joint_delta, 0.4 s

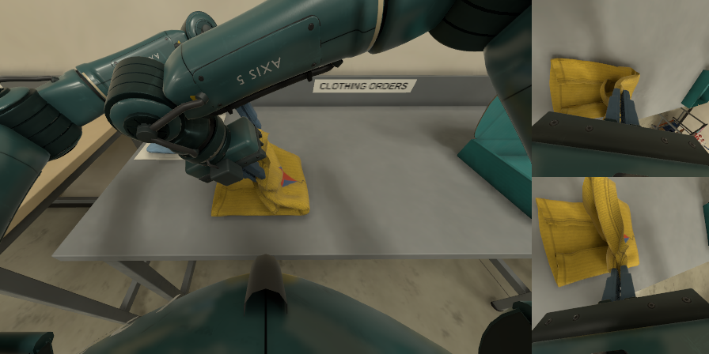R joints 125 -7 -103 100 -75 100 92, 363 18 135, 36 -46 -81, 0 -87 49, 4. L joints 94 23 -77 72 -72 84 -130, 541 28 138, -3 -47 -88, 0 -88 47, 4. Torso joints 290. Base. Head 0 45. Camera 111 0 380, 71 0 -71, 0 -100 0

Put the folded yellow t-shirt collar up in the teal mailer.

R500501500501500500500498 L500499500500500500500498 B500519499
